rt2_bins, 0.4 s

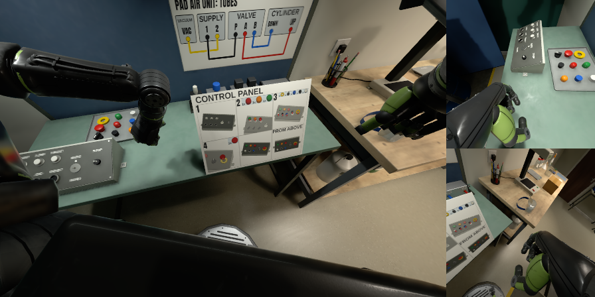R 339 -238 323, 0 24 -97, 56 -80 -20, 14, tips 17 27 106, 17 68 107, 6 43 74, -10 40 66, -21 39 60. L 395 306 151, 50 8 -86, 70 -62 35, 15, tips 17 -26 106, 17 -68 108, 7 -43 74, -10 -40 66, -21 -39 60. Base. Head 10 55. Camera 92 11 549, 56 10 -82, 17 -99 0

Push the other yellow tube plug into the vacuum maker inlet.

0 133 135 114 129 123 124 217 128 128 128 128 128 128 128 128 128 128 128 128 128 128 128 129 128 128 128 128 128 216 128 128 128 128 128 128 128 128 128 128 128 128 128 128 128 128 128 128 128 128
